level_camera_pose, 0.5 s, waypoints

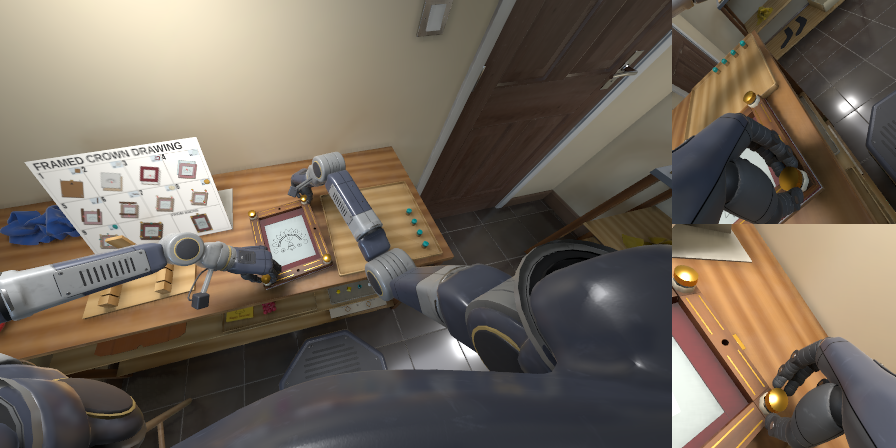R -110 608 501, -1 100 0, -70 -1 72, 26, tips 14 26 125, 24 66 125, 6 67 126, -9 40 66, -21 39 59. L -194 610 210, 0 100 1, -98 1 -21, 18, tips 16 -27 124, 24 -61 126, 6 -60 125, -10 -42 56, -22 -42 51. Base. Head -13 57. Camera 1465, 0 84 54, 100 0 0
R472652375499600500430499572026t500500500i500500500m500500500r500500500l500500500 L451653303500600501402501479018t500500500i500500500m500500500r500500500l500500500 B500500500 E500500

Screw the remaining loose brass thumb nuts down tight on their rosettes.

R472652375500600500400500506005t501506500i500495501m501495500 L451652303501600501413500550002t499489498i499508497m499506498l501501500
